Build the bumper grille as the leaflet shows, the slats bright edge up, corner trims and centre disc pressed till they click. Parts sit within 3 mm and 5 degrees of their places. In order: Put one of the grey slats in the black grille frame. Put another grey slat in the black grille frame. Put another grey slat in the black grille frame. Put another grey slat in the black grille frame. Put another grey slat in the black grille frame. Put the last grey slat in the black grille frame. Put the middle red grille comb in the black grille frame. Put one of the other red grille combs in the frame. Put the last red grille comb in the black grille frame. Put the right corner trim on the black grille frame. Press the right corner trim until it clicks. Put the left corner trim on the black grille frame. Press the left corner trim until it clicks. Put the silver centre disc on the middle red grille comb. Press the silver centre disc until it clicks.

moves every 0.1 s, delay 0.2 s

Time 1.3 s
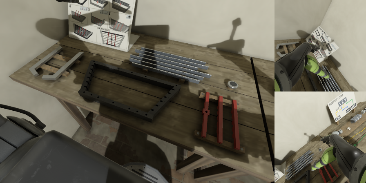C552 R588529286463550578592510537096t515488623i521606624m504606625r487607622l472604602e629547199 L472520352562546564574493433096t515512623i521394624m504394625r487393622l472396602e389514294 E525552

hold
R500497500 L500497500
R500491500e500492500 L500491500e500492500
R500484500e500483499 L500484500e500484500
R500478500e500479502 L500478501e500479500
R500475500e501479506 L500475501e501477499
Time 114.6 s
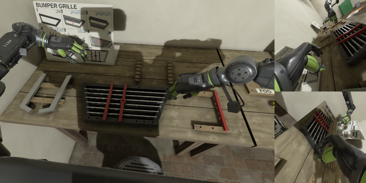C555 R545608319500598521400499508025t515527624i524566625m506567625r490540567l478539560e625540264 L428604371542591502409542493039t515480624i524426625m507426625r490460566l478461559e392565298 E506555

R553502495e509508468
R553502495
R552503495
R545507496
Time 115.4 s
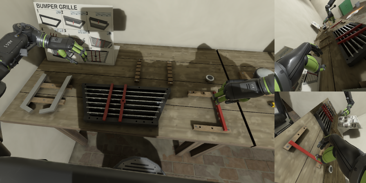C555 R588613317501598521400499508025t515527624i524566625m506567625r490540567l478539560e633547239 L428604371542591502409542493039t515480624i524426625m507426625r490460566l478461559e392565299 E506555

hold
hold
hold
hold
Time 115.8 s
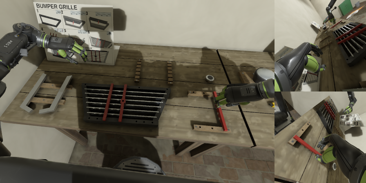C555 R590619317501598521400499508025t515527624i524566625m506567625r490540567l478539560e633548239 L428605371542591502409542493039t515480624i524426625m507426625r490460566l478461559e392565298 E506555

hold
R499499499
R498499500
hold
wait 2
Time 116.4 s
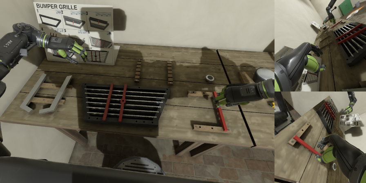C555 R590618317501598521400500508025t515527624i524566625m506567625r490540567l478539560e632548239 L428605371542591502409542493039t515480624i524426625m507426625r490460566l478461559e392565299 E506555

R499504498
R499510497
R499512497
R499511498
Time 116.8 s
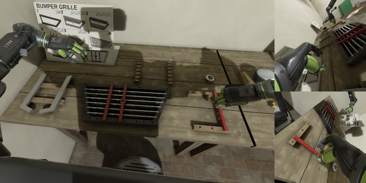C555 R590620317501598521400500508025t515527624i524566625m506567625r490540567l478539560e633548240 L428604371542591502409542493039t515480624i524426625m507426625r490460566l478461559e392565299 E506555

R500511499
R500509499
R500505499500500499500
hold
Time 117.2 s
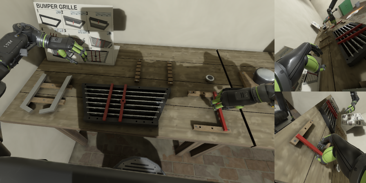C555 R589625316501598521400499508025t515527624i524566625m506567625r490540567l478539560e632549241 L428605371542591502409542493039t515480624i524426625m507426625r490460566l478461559e392565298 E506555

hold
Rt500504500i500496500m500495500
hold
Rt500504500i500496500m500495500
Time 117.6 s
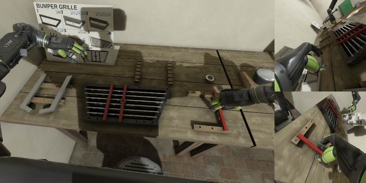C555 R589626316502598521400500508024t515527624i524566625m506566625r490540567l478539560e632550241 L428604371542591502409542493039t515480624i524426625m507426625r490460566l478461559e392565298 E506555

Rt500504500i500496500m500495500
Ri500496500m500495500
Rt500503500i500495500m500495500
Rt500504500i500495500m500495500
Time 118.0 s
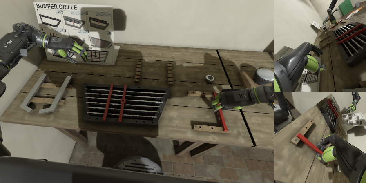C555 R589626316502598521400500508013t515532624i524561625m506559625r490540567l478539560e632550241 L428605371542591502409542493039t515480624i524426625m507426625r490460566l478461559e392565298 E506555

Rt500499500i500495500m500500499
Rt500503500i500499500m500498499
Rt501509497i499497498m500495497r500500498l501500498
Rt501516495i498495497m499493497r500500497
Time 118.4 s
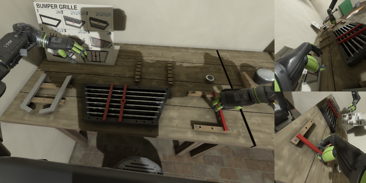C555 R589626316502598521400500508010t515532625i524556626m506557625r490540567l478539560e632550241 L428605371542591502409542493039t515480624i524426625m507426625r490460566l478461559e392565299 E506555

Rt501517494i498493497m499492496r500500497l501500497
Rr500500497
Rr500500497l501500497
Rr500500497
Rr500500497l500501498
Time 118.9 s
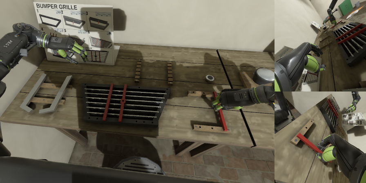C555 R589626316502598521400500508007t515534624i523557625m506556625r490540563l479539557e632550241 L428605371542591502409542493039t515480624i524426625m507426625r490460566l478461559e392565298 E506555

Rr500501497l500500498
R500497499
R499489499r500501497l500501498
R499480499
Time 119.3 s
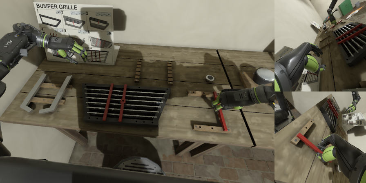C555 R589626316502598521400500508007t515534624i523557625m506556625r490540559l479540554e632550241 L428605371542591502409542493039t515480624i524426625m507426625r490460566l478461559e392565298 E506555

R499472499
R497469499r500501499l500501499
R485474500500500501500
R471481502e499493510 Le501500501
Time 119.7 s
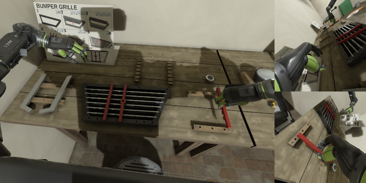C555 R589617316502598521400500508007t515534624i523557625m506556625r490541557l478541552e633548239 L428604371542591502409542493039t515480624i524426625m507426625r490460566l478461559e392565298 E506555

R458490503r499501499e497492520
R448496504500499500500e495493528
R444499504
R444498504
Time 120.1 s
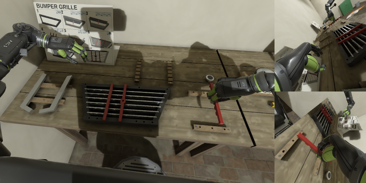C555 R572611318501598520400500507007t515535624i523557625m506556625r490542556l478541551e631545246 L428604371542591502409542493039t515480624i524426625m507426625r490460566l478461559e392565299 E506555

R444498503
R444499503e482490544
R444499503501499501500e478487545
R444498504e471488547
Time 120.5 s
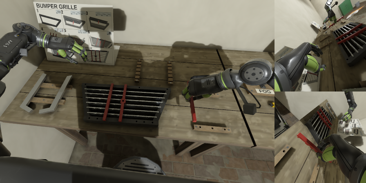C555 R550611319502598520400500507007t515535624i523557625m506556625r490542556l478541551e628543258 L428604371542591502409542493039t515480624i524426625m507426625r490460566l478461559e392565298 E506555

R444499503e467490546
R444498503
R445499503
R446499503
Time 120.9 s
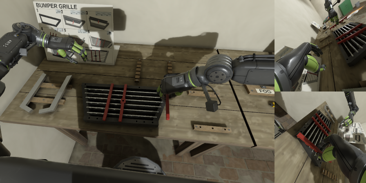C555 R525610320501598521400500506007t515535624i523557625m506556625r490542556l478541551e616537279 L428604371542591502409542493039t515480624i524426625m507426625r490460566l478461559e392565298 E506555

R451502503500499501500e459501532
R459507503
R475513501
R490517500
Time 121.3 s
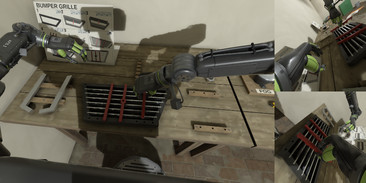C555 R503612322501598520400500505007t515535624i523557625m506556625r490542556l478541551e598536295 L428604371542591502409542493039t515480624i524426625m507426625r490460566l478461559e393565298 E506555

R499512499
hold
hold
R501498499501500500500
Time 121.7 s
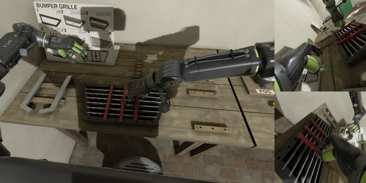C555 R498617322500598520400499505007t515535624i523557625m506556625r490542556l478541551e591541300 L428604370542591502409542493039t515480624i524426625m507426625r490460566l478461559e392565298 E506555

hold
R501499499
hold
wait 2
R502500499
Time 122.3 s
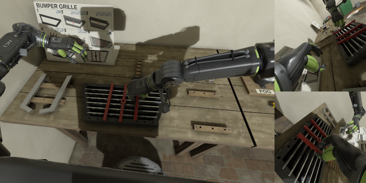C555 R498617322500598521400499505007t515535624i523557625m506556625r490542556l478541551e591541300 L428604371542591502409542493039t515480624i524426625m507426625r490460566l478461559e392565298 E506555

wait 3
R501500498
R502502498500499501500
R503504498500498501500
R503504498
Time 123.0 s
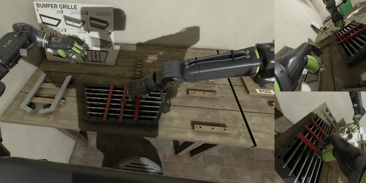C555 R498617322500598521400499505007t515535624i523557625m506556625r490542556l478541551e592541300 L428604371542591502409542493039t515480624i524426625m507426625r490460566l478461559e393565298 E506555

R501504498499499501500
R501504498
R501504498500500500500
R501504499
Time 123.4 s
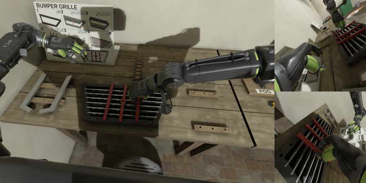C555 R499620322499598520400498503007t515535624i523557625m506556625r490542556l478541551e592543299 L428604371542591502409542493039t515480624i524426625m507426625r490460566l478461559e392565298 E506555

hold
hold
R500500498
R500501498500500501500t500511496i499495498m500493497
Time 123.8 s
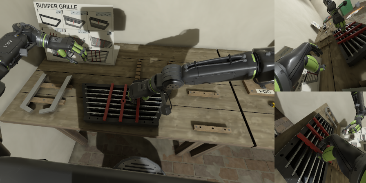C555 R499621322499598520400498503007t515535624i523557625m506556625r490542556l478541551e592544299 L428604370542591502409542493039t515480624i524426625m507426625r490460566l478461559e393565298 E506555

Rt500504499i500498499m500498499
R501500499t500499500i500501500m500501500
Rt500497500i500503500m500503500
Rt500495500i500505500m500505500
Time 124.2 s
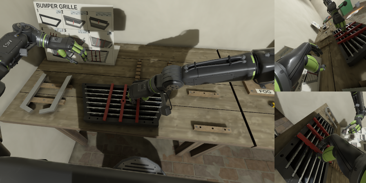C555 R498622322498598520400497503009t515533624i524558625m506557625r490542556l478541551e592545299 L428604370542591502409542493039t515480624i524426625m507426625r490460566l478461559e392565298 E506555

Rt500492500i500509500m500510500r500500503l500499502
Rt500495500m500508500r500499504l501498505
Rt500498500r500498507l500499504
Rr500500504
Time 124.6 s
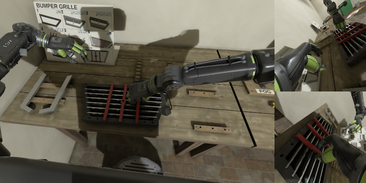C555 R499622322498598520400497503023t515527624i523565625m506565625r490542558l478541552e592545299 L428604371542591502409542493039t515480624i524426625m507426625r490460566l478461559e393565298 E506555

Rr500500503l500500502
Rr500500502
Rr500500502l501500502
Rr500500502
R501498499l501500502 L500499497
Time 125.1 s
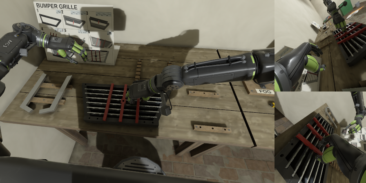C555 R499622322498598520400497503026t515526624i523567625m506567625r490541564l478540557e592545299 L428604371542591502409542493039t515480624i524426625m507426625r490460566l478461559e393565298 E506555

R501494499r500499501 L497500492501501502500
R501488498 L492501484502501505500
R500480498l500499501e500485499 L485504474504502509500
R500474499501500501500e500481498 L480506466505503511500
R501471499 L477507461505504513500
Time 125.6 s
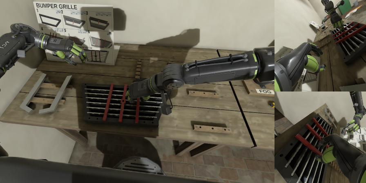C555 R499620322498598520400497503026t515526624i523567625m506567625r490540566l479540559e592543299 L426605367538592503408538495039t515480624i524426625m507426625r490460566l478461559e389565294 E506555

R506471502499501501500t500494500i500506500m500506500 L476508459505504514500
R518479511498502504500t500485500i500515500m500515500 L476509459506504514500
R531489521498503508500 L477509461506504513500
R540496527497504510500 L480511466505504511500
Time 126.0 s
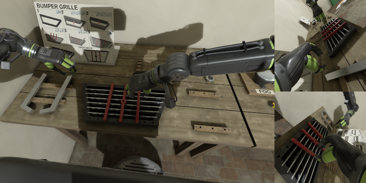C555 R500608323497598520400496503029t515525624i523569625m506569625r490540566l478539560e595535297 L415609352520598509402520502039t515480624i524426625m507426625r490460566l478461559e376560278 E506555

R545499529497505510500 L485514473503503509500
R545500530497505510500 L491516484501502506500
R544500531497505511500 L496516493
R544499531497505511500 L499509497500500500500
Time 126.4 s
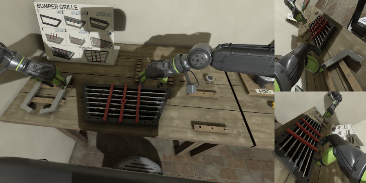C555 R514605334485597517402483510055t515512624i523582625m506582625r490540566l478539560e609545288 L405615338503599516400502508039t515480624i524426625m507426625r490460566l478461559e369554264 E506555

R544499530497505510500e508520488 L500502499
R543499528497504510500e503517493
R540499525497504510500e499515498
R531499520498504507500
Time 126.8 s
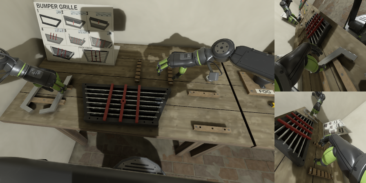C555 R533605348470594513407468519056t515511624i523582625m506582625r490540566l478539560e615556280 L404620336501599517400500509039t515480624i524426625m507426625r490460566l478461559e369554262 E506555

R520500513499503504500
R510499506500501502500
R503499501
hold
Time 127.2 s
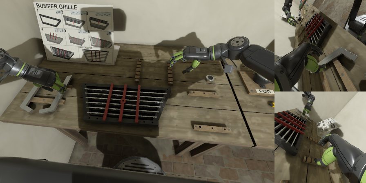C555 R546604358460591512413458525056t515511624i523582625m506582625r490540566l478539560e614561280 L404619336501599517400500509039t515480624i524426625m507426625r490460566l478461559e369554263 E506555

R500499499500500500500
hold
L501500499
L501504499
L501508499
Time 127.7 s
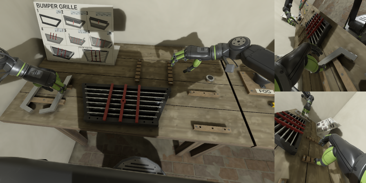C555 R546604358459591512413457525056t515511624i523582625m506582625r490540566l478539560e614562280 L404619336501599517400500509039t515480624i524426625m507426625r490460566l478461559e369554263 E506555

L501510499
L500511499
L500510499
L501508499
